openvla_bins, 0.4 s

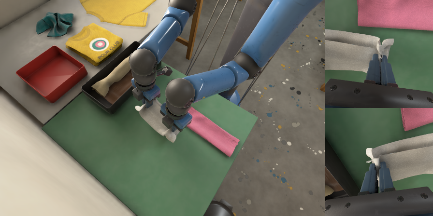R -57 -21 718, -2 48 88, 69 64 -34, 10. L 40 67 673, -2 47 88, 69 65 -33, 6. Base. Camera 1503, 1 -47 -88

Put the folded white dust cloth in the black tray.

120 99 132 117 135 161 15 104 109 127 120 135 161 19 128 128 128
